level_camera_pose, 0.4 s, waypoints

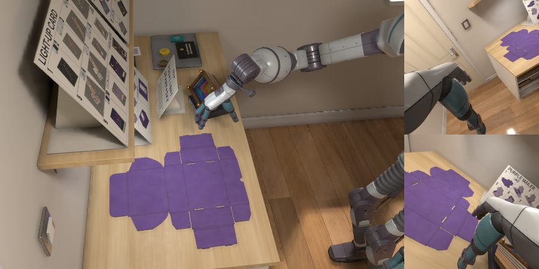R 71 1135 1206, 8 100 1, -98 8 -16, 119, tips 21 -12 152, 30 128 154, 6 128 154. L 472 893 440, 0 100 0, 99 0 12, 119, tips 21 12 152, 30 -128 154, 6 -129 154. Base. Camera 2063, 1 71 71, 100 -1 0
R518784552508600501402508484119t500500500i500500500m500500500 L618723360500600500599500512119t500500500i500500500m500500500 B500500500

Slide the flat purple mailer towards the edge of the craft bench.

R512785551508600501402508484088t500518501i500483501m500483500 L600734373502600500599498512088t500482501i500517501m500518500
